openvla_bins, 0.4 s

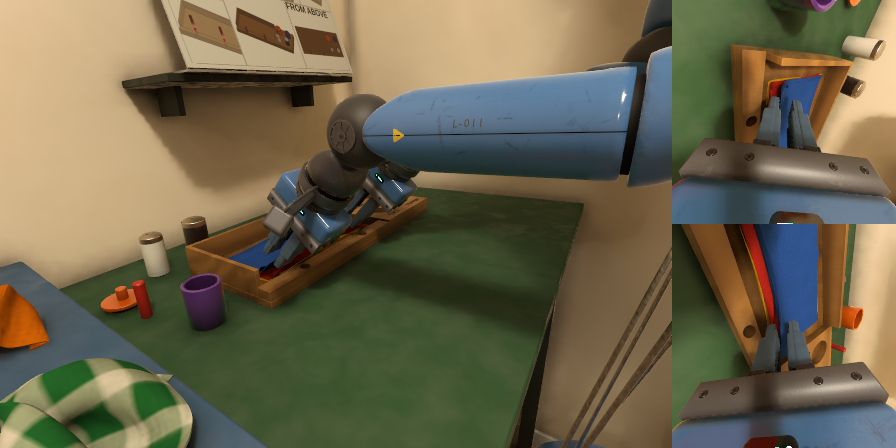R 31 -15 645, -49 60 64, -63 -75 21, 15. L -80 39 509, -48 60 64, -63 -74 22, 15. Base. Camera 249, -6 -94 -33

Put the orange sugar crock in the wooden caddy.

130 126 126 128 128 128 40 129 127 126 128 128 128 41 128 128 128
